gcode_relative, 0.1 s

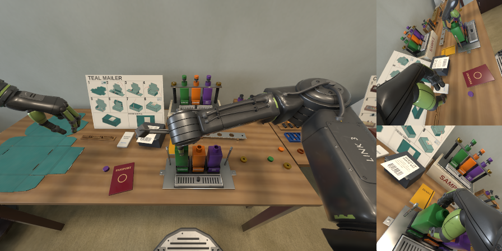R 401 26 148, 0 0 -100, 100 0 0, 44, tips 15 15 124, 24 74 125, 6 74 125, -10 43 56, -22 42 51. L 399 399 238, 0 0 -100, -47 88 -1, 14, tips 15 -32 124, 23 -61 126, 7 -61 125, -10 -40 66, -21 -39 59. Base. Head 0 43. Camera 105 3 530, 73 0 -68, 0 -100 0

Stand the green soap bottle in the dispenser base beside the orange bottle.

T1 G91 G1 X0.9 Y-1.2 Z-2.1 A-0.5 B0.1 C0.0 S28.8
